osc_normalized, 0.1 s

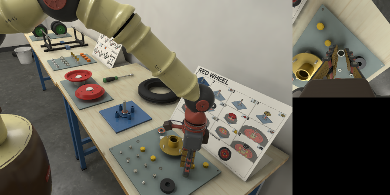R 706 -137 46, 0 -1 -100, -38 -92 1, 20. Base. Camera 461 -579 612, 18 84 -52, 98 -19 3

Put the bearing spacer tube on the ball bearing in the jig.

[-0.010, 0.023, 0.069, 0.000, 0.000, 0.000, 0.81, 0.000, 0.000, 0.000]
